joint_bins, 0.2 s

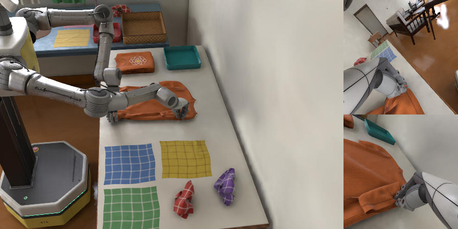R joints 73 38 -82 62 91 -34 -3, 835 -164 28, 2 2 -100, 77 64 3, 0, tips 17 44 135, 26 53 136, 7 52 136, -11 51 132. L joints 88 26 -106 108 68 -20 16, 482 -145 19, -1 -3 -100, 11 99 -3, 0, tips 17 -42 135, 25 -53 135, 8 -53 136, -11 -52 131. Torso joints 675. Base. Camera 590 -1510 1288, 11 73 -68, 99 -14 2

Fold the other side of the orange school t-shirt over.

128 128 128 128 128 128 128 0 128 128 129 128 128 128 128 128 128 128 128 128 128 128 128 128 128 128 128 0 128 128 128 128 128 128 128 128 128 128 128 128 128 128 128 128
